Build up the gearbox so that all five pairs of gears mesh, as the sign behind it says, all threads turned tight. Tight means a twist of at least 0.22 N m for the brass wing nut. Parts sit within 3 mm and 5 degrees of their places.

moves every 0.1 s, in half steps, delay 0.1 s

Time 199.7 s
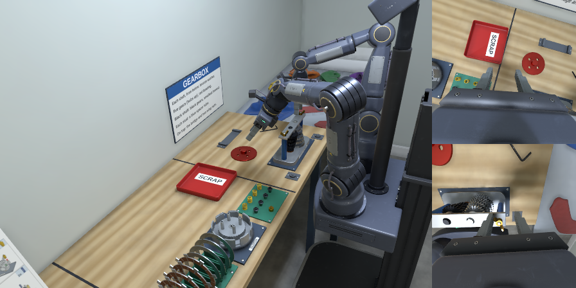C531 R580683600500600500545500590047e653601587 L520671533447583519534500594050e575601450

R522500526500492502500
R531498518
R527498508502496500500
R520498500
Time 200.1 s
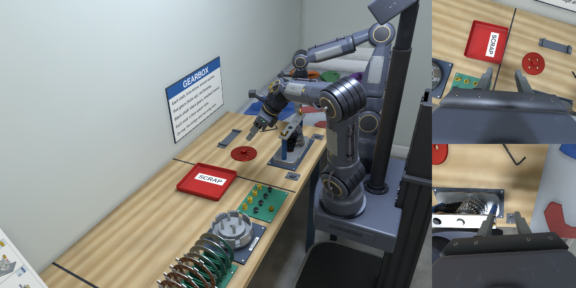C531 R582683606499600500540501591047e655601586 L520671533447583519534500594050e575601450

R516500495
R517498493500498498500
R519498493500496498500
R519500493e518506503
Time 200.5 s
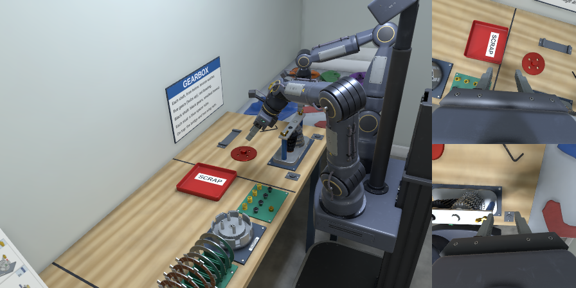C531 R586683605500600500539500592046e659601585 L520671533447583519534500594050e575601450

R519500483500496500500e525508508
R522500472500494500500
R517500463498492500500
R505500464500492500500
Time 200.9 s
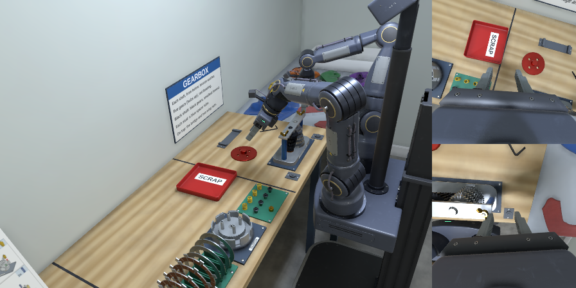C531 R589683603500600501537500593046e662602586 L520671533447583519534500594050e575601450

R484498469500492500500
R470498476500494500500
R459498487
R458498499
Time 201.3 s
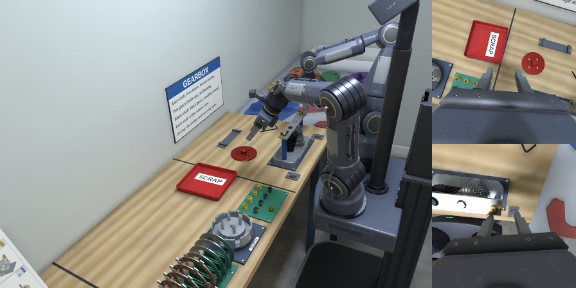C531 R587683597500600500532500595046e661602586 L521671533447583519534500594050e575601450

R465498509
R477498514
R487500515
R491500513e489502507
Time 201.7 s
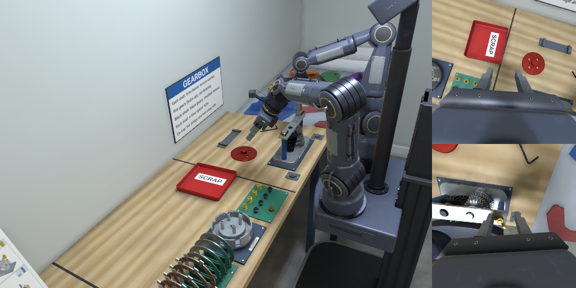C531 R580683598500600500531500595047e653600585 L520671533447583519534500594050e575601450

R498500504e499504512
R516504477
R525506462
R519504467
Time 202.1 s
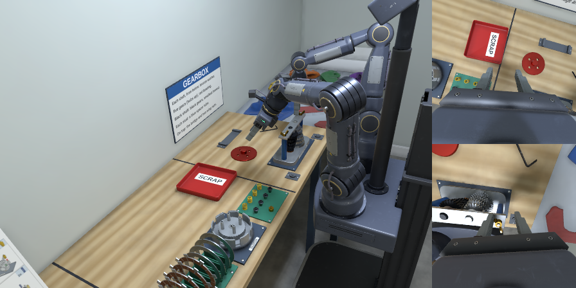C531 R579684598500600500532500595046e653601586 L520671533447583519534500594050e575601450

R507500488
hold
R502498500
R502498498500500500460
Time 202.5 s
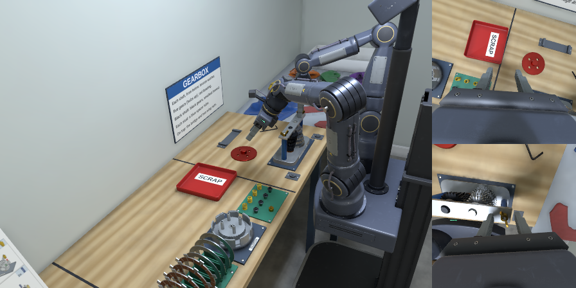C531 R582684595500600500532500595046e656601586 L520671533447583519534500594050e575601450

R502498498500500500460
R502498498500500500460
hold
hold
R500500500500500500469
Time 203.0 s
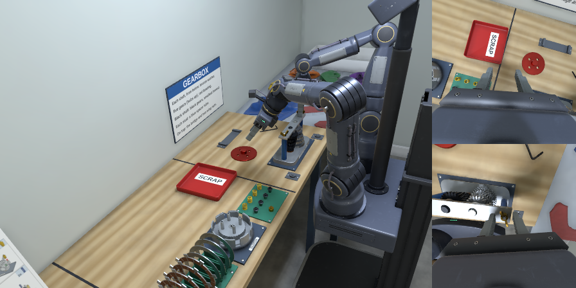C531 R582684594500600500532500595024e656601586 L520671533447583519534500594050e575601450

hold
R500500498
R500500498500504500500
R500500498500520500500
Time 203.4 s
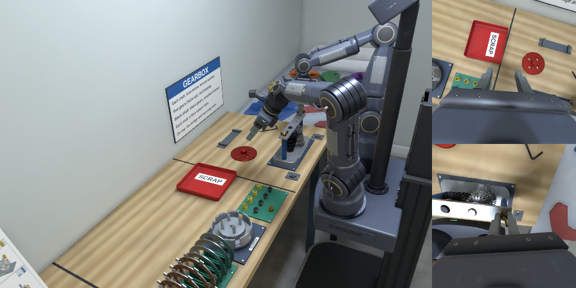C531 R582684595500600500532500595015e656601586 L520671533447583519534500594050e575601450

R500500498500534500500
R500500498500540500500
R500500498500540502500
R500500498500540502500
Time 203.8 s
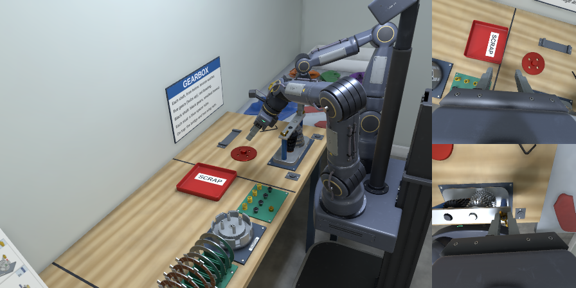C531 R582684595500600500549500587015e656601586 L520671533447583519534500594050e575601450

R500500498500540500500
R500500498500540500500
R500500498500540500500
R500500498500540500500
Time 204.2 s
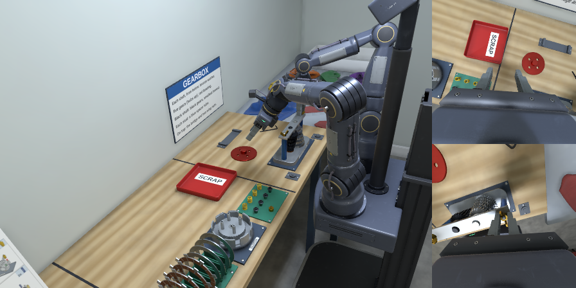C531 R582684595500600500572500570015e656601586 L520671533447583519534500594050e575601450

R500500498500540500500
R500500498500540500500
R500500498500540500500
R500500498500540502500
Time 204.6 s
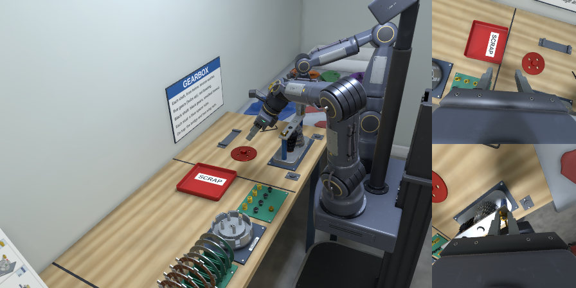C531 R582684595500600500588500548015e656601586 L520671533447583519534500594050e575601450

R500500498500540502500
R500500498500542500500
R500500498498542500500
R500500498498542500500
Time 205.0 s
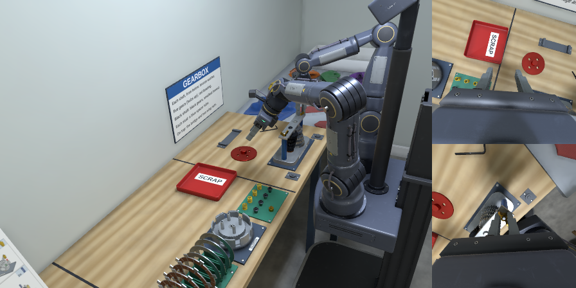C531 R582684595500600501598500522015e656601586 L520671533447583519534500594050e575601450

R500500498500538500500
R500500498500530500500
R500498498500496500500
hold
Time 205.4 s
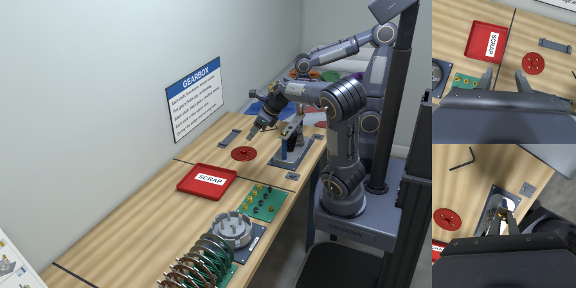C531 R582684595500600500600500498015e656601586 L520671533447583519534500594050e575601450

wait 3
R500498500500498500535
R500496500
R502480500
R504458498500498502500
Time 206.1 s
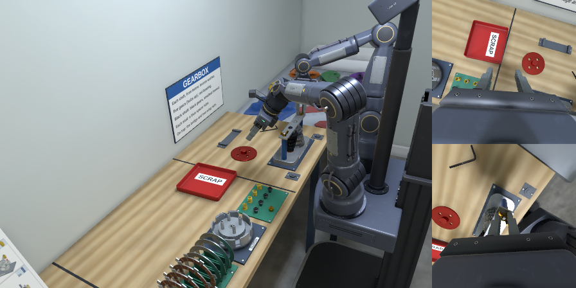C531 R582684595500600500600500504015e655601586 L520671533447583519534500594050e575601450

R515428491
R529424482
R540434477
R542448475
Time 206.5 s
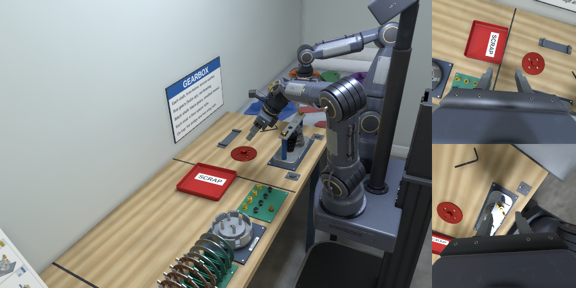C531 R584673593499600500600501504050e662602584 L520671533447583519534500594050e575601450

R540462477
R531476482
R519488489
hold
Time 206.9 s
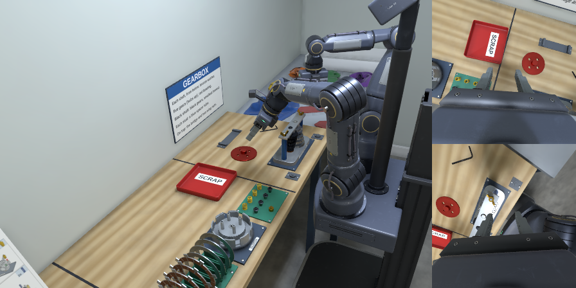C531 R592665589499600500600501504050e670604583 L520671533447583519534500594050e575601450

hold
hold
hold
hold
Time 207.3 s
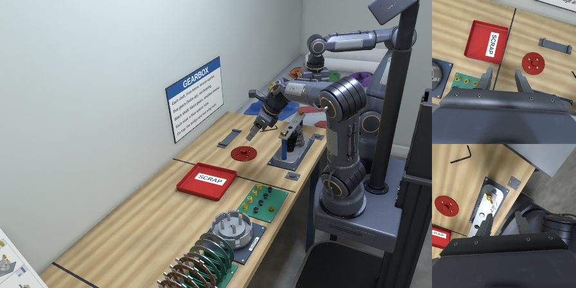C531 R593664588500600500600500505050e671604583 L520671533447583519534500594050e575601450

R500500500
hold
hold
hold
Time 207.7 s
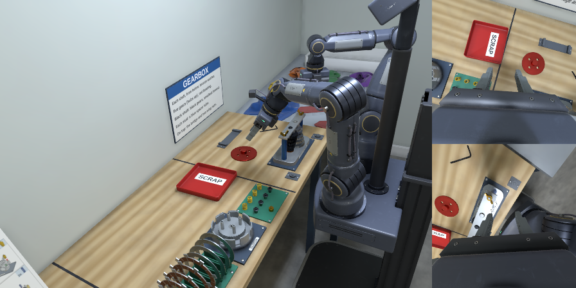C531 R593664589500600500600500505050e671604583 L520671533447583519534500594050e575601450

R502500498
hold
hold
hold
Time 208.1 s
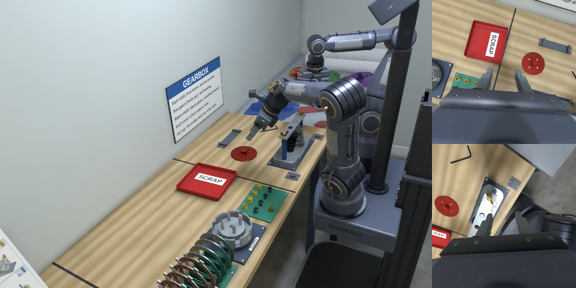C531 R593664589500600500600500505050e671604583 L520671533447583519534500594050e575601450

done
